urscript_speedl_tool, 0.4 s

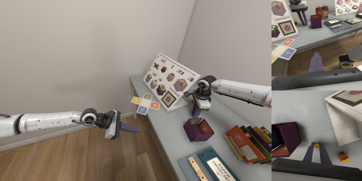R 394 517 354, 17 98 -3, 18 0 98, 24. L 1 505 238, 79 61 5, 7 -1 -100, 0. Base. Camera 1313, 0 65 76, 100 0 0

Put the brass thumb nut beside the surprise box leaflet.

speedl(in_tool([0.001, 0.001, 0.002, 0.00, 0.00, 0.00]), a=5) # right
rq_move(171) # right
speedl(in_tool([0.000, 0.000, 0.000, 0.00, 0.00, 0.00]), a=5) # left
rq_move(255) # left
set_base([0.000, 0.000, 0.000])
